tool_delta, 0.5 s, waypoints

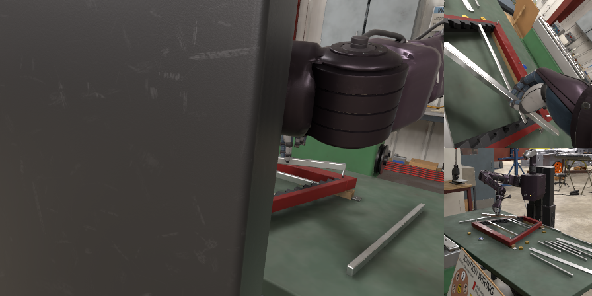R 182 221 754, 0 100 0, 10 0 100, 7, tips 12 29 104, 20 49 105, 5 49 105, -9 35 47, -18 35 43. Base. Camera 335, 2 27 96, 100 -7 0

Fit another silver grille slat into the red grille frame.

R618498511500500560493t503513495i499493497m499494498r500500500l500500500
